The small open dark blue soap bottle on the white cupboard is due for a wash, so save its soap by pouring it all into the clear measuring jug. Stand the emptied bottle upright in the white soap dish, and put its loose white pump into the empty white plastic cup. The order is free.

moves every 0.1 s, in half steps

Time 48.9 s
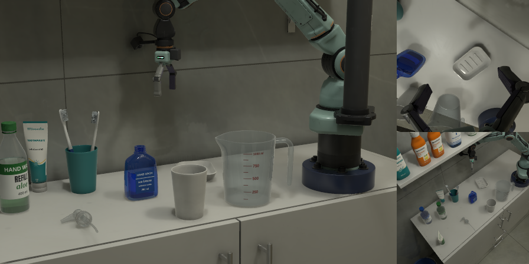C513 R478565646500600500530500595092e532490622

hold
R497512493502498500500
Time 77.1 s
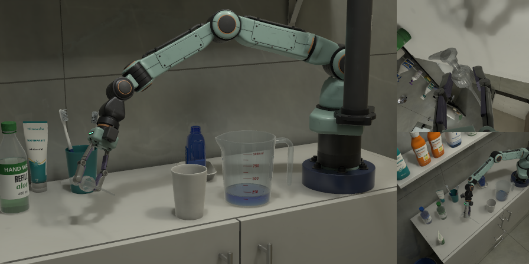C513 R444593563473577443573555540032e511524616

R523450509489460532500
R525452509489460532500
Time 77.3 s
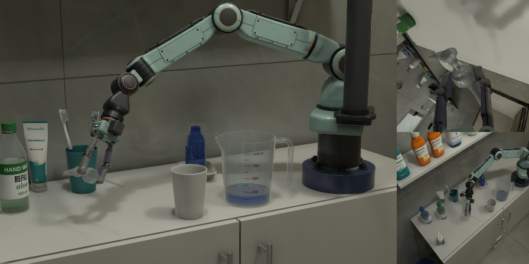C513 R446589563473573438564562545032e512520618

R525454509489460532500
R526454510489462532500
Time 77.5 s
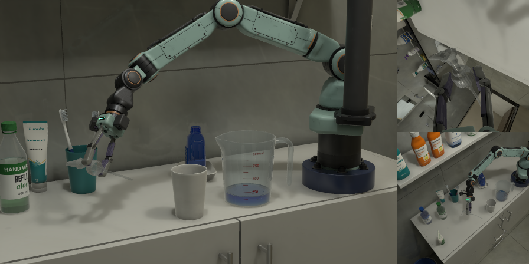C513 R448585564473569433553569550032e513517620

R528456510491462533500
R530456511491462533500
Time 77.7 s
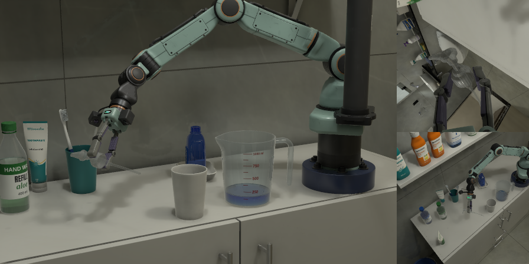C513 R450582565474565429541574553032e514515622

R532458511491462533500
R532458513491462533500
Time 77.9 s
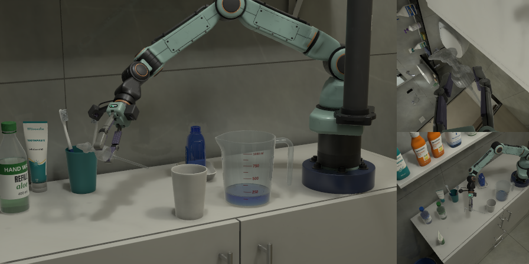C513 R453579566476561424529579555032e515513624

R532460511491462533500
R534460512490462535500
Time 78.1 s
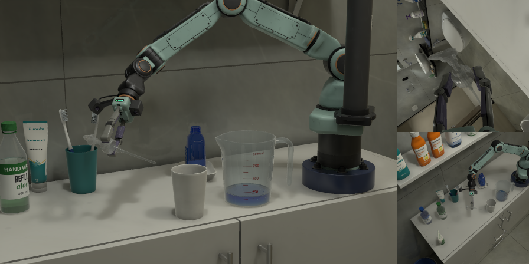C513 R455575567479557421516582555032e516511626

R536462512490462535500
R538462512488464534500
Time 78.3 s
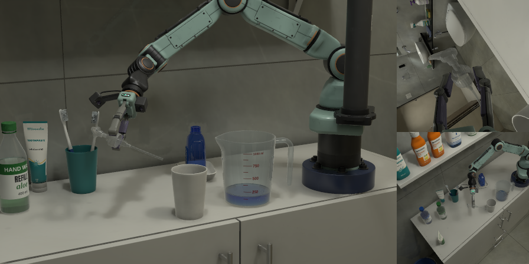C513 R458572567482553417502584554032e516510627

R536464514490464535500
R538468512490464535500
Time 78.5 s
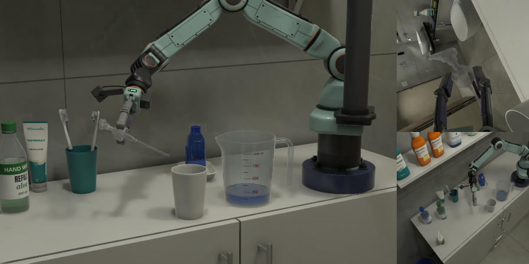C513 R461570568485549414489585551032e517509629

R538470512490464537500
R540472513490464537500
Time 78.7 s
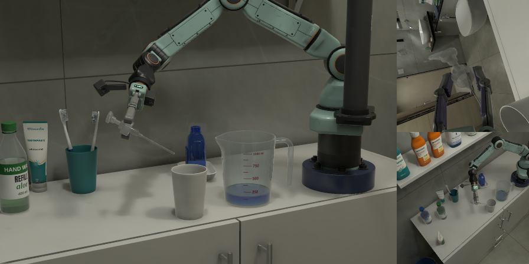C513 R464567569489546412476585547032e517508630

R540474513490464537500
R542478513490466537500
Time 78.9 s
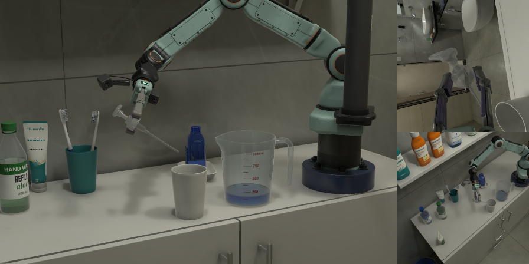C513 R467565570493543410463583542032e518507632

R542482513490466537500
R543486511490466539500
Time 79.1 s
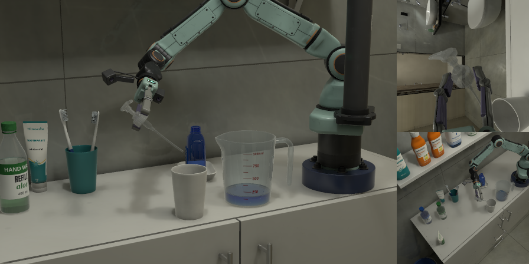C513 R470564571497540408451580536032e518507633

R543488511490468539500
R543494511490468539500e500502516
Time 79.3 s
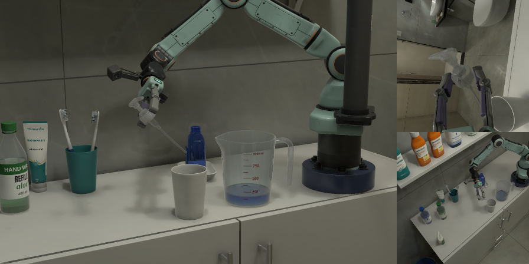C513 R474563572501537407440575529032e518507633

R541500511490470539500e499504524
R537506508490472535500e498510528
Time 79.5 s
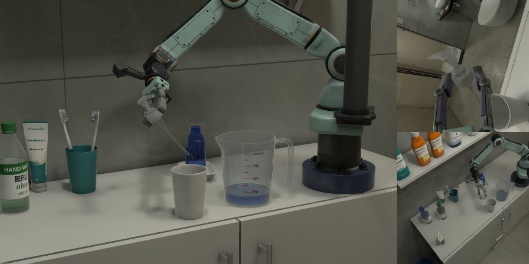C513 R476563573504535407433570524032e518507635

R532510505492478529500e498510528
R521510505494486519500
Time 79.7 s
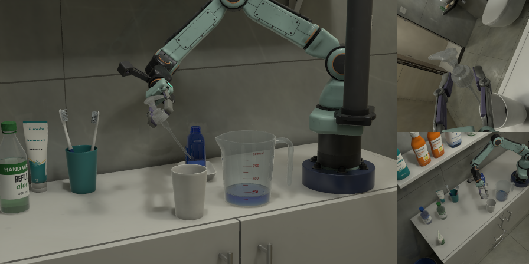C513 R479564573507533406424563516032e518508637

R512506503495492511500
hold
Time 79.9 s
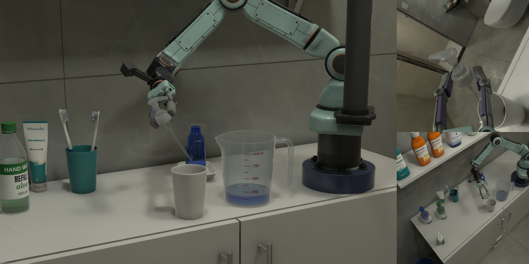C513 R480564574508532406422561514032e518508638

hold
hold
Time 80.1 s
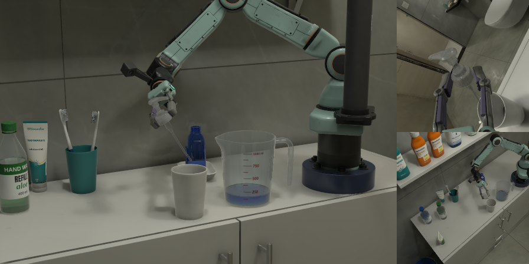C513 R480564574509532406422561514032e518508639

hold
R504506501499496506500
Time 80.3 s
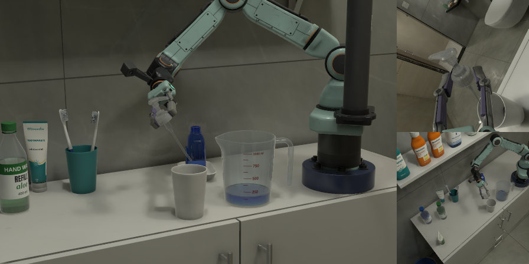C513 R480564574509532406422561514032e518508639

R510516500495492513500
R520528502491486523500e490524516
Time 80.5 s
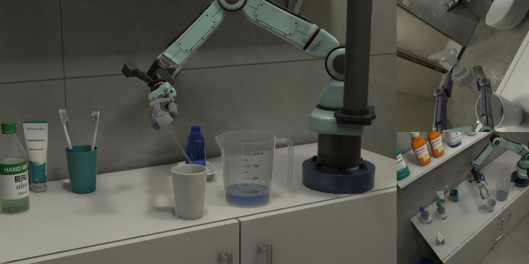C513 R481566574510531406419558511032e518509639

R526538504487482530500e486534519
R531546507484478533500e482542525
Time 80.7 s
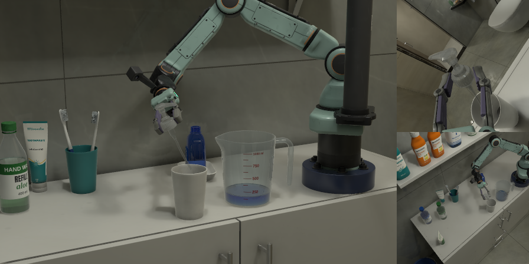C513 R483569574512529405414551505032e517511640

R533552507484476537500e481548522
R535560508483474539500e481554522
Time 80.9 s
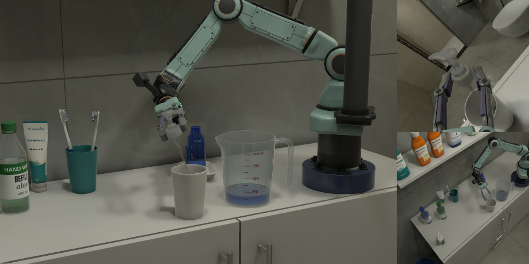C513 R486573575515526405410543497032e515515642

R535566508485474540500e481560522
R533568507486474536500e482560517
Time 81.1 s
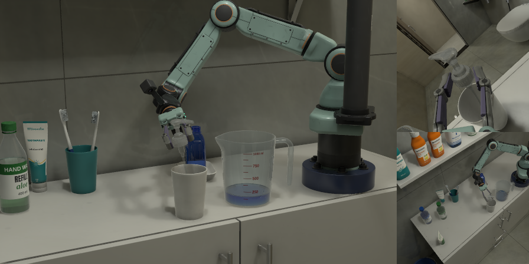C513 R489578575519524405406532489032e514519644

R531564509489476532500
R525556508490480526500
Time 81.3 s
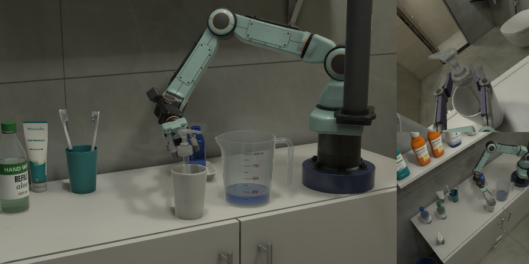C513 R491583576523523406404524482032e512524645

R519546506493484523500
R513532505e495528505
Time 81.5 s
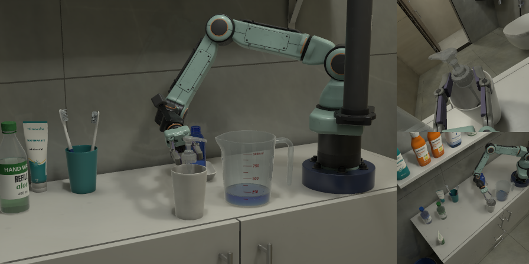C513 R493587576526523406404518478032e511528644

hold
hold
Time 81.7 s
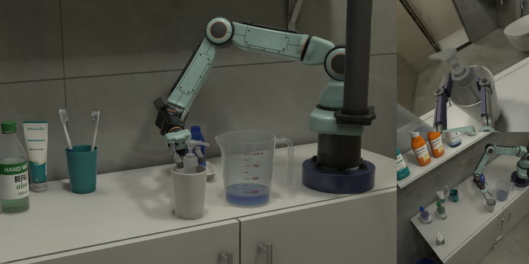C513 R493588576527523406404516477032e511529645

hold
hold
